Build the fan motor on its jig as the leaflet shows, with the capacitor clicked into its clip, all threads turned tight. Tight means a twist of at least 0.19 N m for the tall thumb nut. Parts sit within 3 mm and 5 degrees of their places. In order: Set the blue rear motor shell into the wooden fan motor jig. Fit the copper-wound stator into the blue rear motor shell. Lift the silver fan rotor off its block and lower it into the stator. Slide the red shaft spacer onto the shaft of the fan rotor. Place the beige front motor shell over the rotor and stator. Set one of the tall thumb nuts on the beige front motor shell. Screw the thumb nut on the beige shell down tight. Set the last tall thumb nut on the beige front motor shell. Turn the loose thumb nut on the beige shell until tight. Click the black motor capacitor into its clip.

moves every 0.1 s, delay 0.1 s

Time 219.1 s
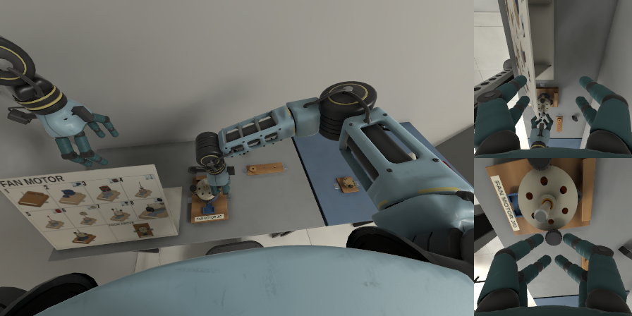C558 R482637306509600500493500600028t518479631i519523631m481511628r481489628e550557311 L405586310500600500489500599077t518547631i519453631m481453631r481546631e370540242 E492557

R495499508500426500500t500503501i500494500m500502502r500498502
R496499505501446500500t500504500
R498500502501473500500t500503499i500496499m500498500r500502500
R502500498500512500500t500505498i500492497m500493498r500507498
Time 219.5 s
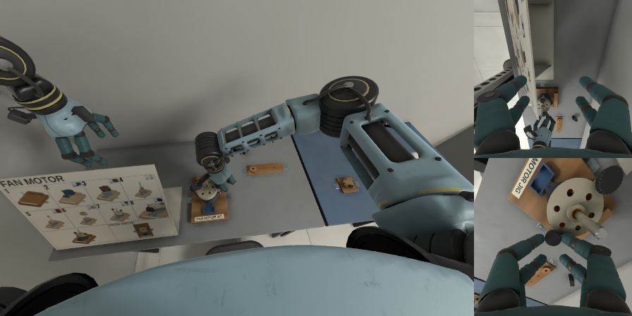C558 R480637309506600507422500563023t518481631i519520632m481518631r481482631e549555311 L405586310500600500489500599077t518547631i519453631m481453631r481546631e370540242 E492557

R506500494500545500500t500508497i500486494m500488495r500512495
R507499491500567501500t500509497i500485494m500488495r500512495
R506499489500576501500t500510497i500485495m500490496r500510496e502507499
R504499487500578500500r500505498e501507499
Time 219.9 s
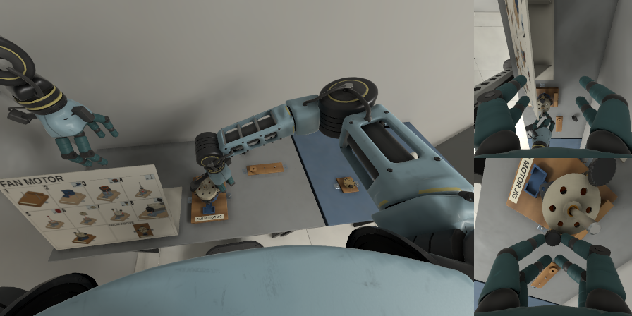C558 R482637307508600504455500589020t518482631i519518631m481507627r481493627e550557311 L405586310500600500489500599077t518547631i519453631m481453631r481546631e370540242 E492557

R502499487500578500500m500496499r500503499e501507499
R499499487500578500500e501509499
R497499489500574500500t500507498i500488496m500497499e502509499
R498499492500554500500t500502500i500496499m500499500r500501500e504505500
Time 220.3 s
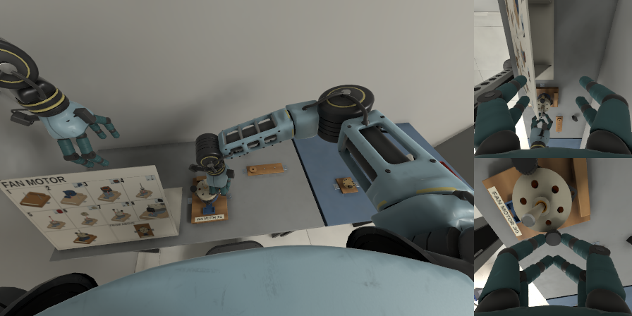C558 R482638303508600497540500592019t518483631i519518631m481506627r481493627e550560310 L405587310500600500489500599077t518547631i519453631m481453631r481546631e370540242 E492557

R500499496500526500500t500499500i500501500m500501500r500499500
R503499501500486500500t500497500i500503500m500503500r500497500
R505499505500454500500t500497500i500503500m500504500r500497500
R505500508500434500500
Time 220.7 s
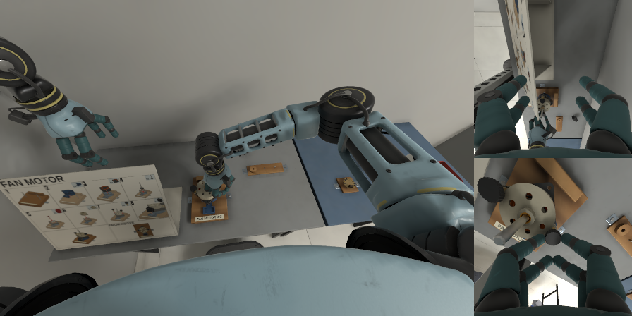C558 R481637302507600494565500576023t518481631i519520631m481507627r481492627e550560310 L405586310500600500489500599077t518547631i519453631m481453631r481546631e370540242 E492557

R503500510500426500500i500501500
R501500511500423500500m500507502r500493502
R499499511500422500500m500509503r500491503
R497499509500422500500m500509503r500491503
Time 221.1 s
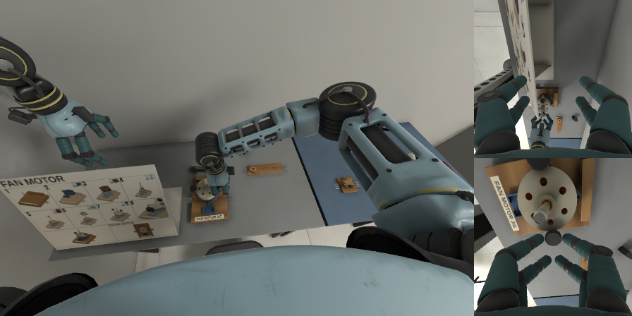C558 R482637306509600502482500598027t518479631i519522631m481513628r481488628e549557311 L405586310500600500489500599077t518547631i519453631m481453631r481546631e370540242 E492557

R495499508500426500500t500505500i500494500m500502502r500498502
R496500505500446500500t500503499i500495499m500498500r500502500
R498500502500473500500t500504500i500495500m500498501r500502501
R503499498500512500500t500502499i500495498m500497499r500503499
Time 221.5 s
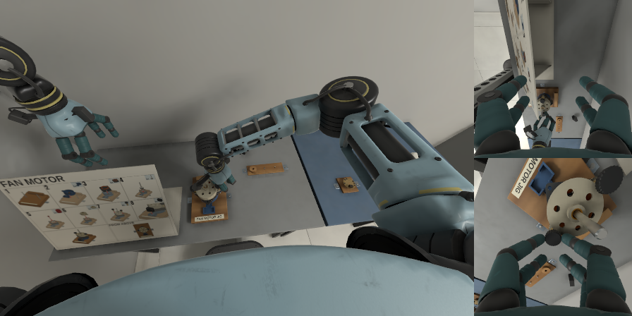C558 R480637309506600507422500563022t518482631i519519631m481517631r481483630e549555311 L405586310500600500489500599077t518547631i519453631m481453631r481546631e370540242 E492557

R506499494500545500500t500506498i500490496m500492497r500507497
R507500491500567500500t500509496i500485494m500488495r500512495
R506500489500576500500r500510496
R504499488500578500500t501509497i500485494m500492497r500508497
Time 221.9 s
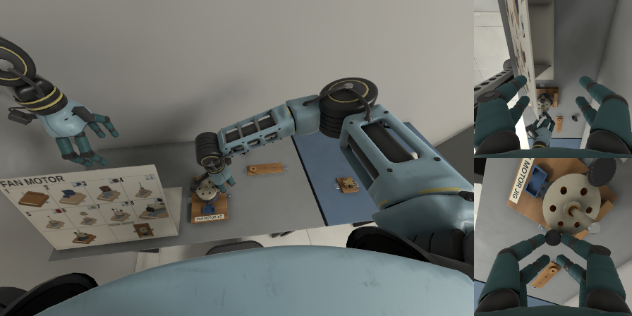C558 R482637307508600504454500589019t518483630i519518631m481509628r481491627e549557311 L405586310500600500489500599077t518547631i519453631m481453631r481546631e370540242 E492557

R501499487500578500500i500485495m500496499r500504499e501507499
R499499487500579500500
R497499489500575500500t500507498i500489496m500498499r500502499
R497499492500554500500t500502500i500496499m500499500r500501500
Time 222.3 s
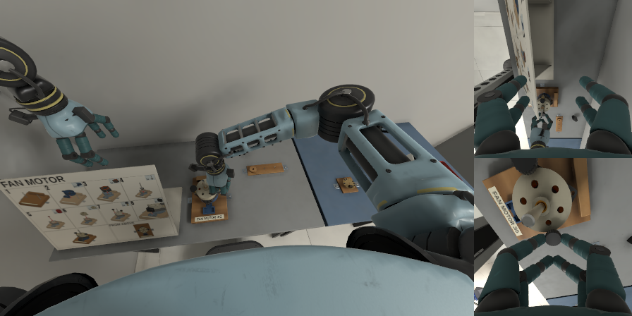C558 R482638303508600496540500592019t519483630i519518631m481507627r481493627e550560310 L405587310500600500489500599077t518547631i519453631m481453631r481546631e370540242 E492557

R499499496500525500500t500499500i500501500m500501500r500499500
R503499501500486500500t500497500i500503500m500503500r500497500
R505499505500454500500
R505500508501434500500
